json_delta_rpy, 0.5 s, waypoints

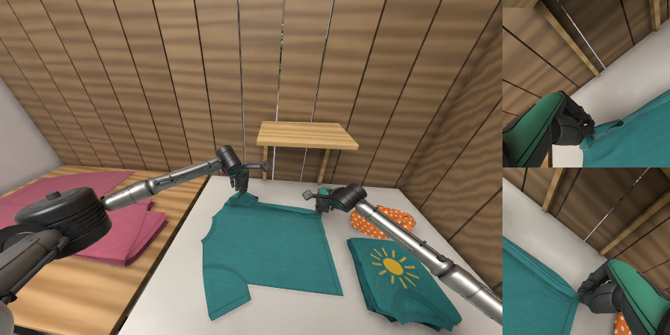R 627 -172 853, 11 1 -99, 99 0 11, 0, tips 15 42 124, 22 53 126, 5 51 125, -12 47 122, -28 49 109. L 631 125 919, 1 1 -100, -100 -1 -1, 0, tips 15 -43 125, 22 -53 126, 2 -47 125, -13 -47 122, -28 -49 110. Base. Camera 136 14 1343, 83 13 -54, 15 -99 -2

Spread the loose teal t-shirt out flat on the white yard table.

{"right": {"position": {"x": -25.6, "y": -0.9, "z": -4.7}, "rotation": {"roll": 0.1, "pitch": -4.0, "yaw": 0.0}, "thumb": {"thumb_x": 5.9, "thumb_y": 38.3, "thumb_z": -22.2}, "index": {"index_x": -2.8, "index_y": -23.5, "index_z": -11.3}, "middle": {"middle_x": -0.1, "middle_y": -10.8, "middle_z": -5.6}, "ring": {"ring_x": 0.0, "ring_y": 0.7, "ring_z": 0.0}, "little": {"little_x": 0.2, "little_y": 0.8, "little_z": -0.1}}, "left": {"position": {"x": -69.6, "y": -1.1, "z": -19.4}, "rotation": {"roll": 0.1, "pitch": 0.5, "yaw": -0.5}, "thumb": {"thumb_x": 5.9, "thumb_y": -38.7, "thumb_z": -22.9}, "index": {"index_x": -3.3, "index_y": 25.0, "index_z": -12.3}, "middle": {"middle_x": 3.3, "middle_y": 10.8, "middle_z": -6.0}, "little": {"little_x": 0.1, "little_y": 0.0, "little_z": 0.0}}}
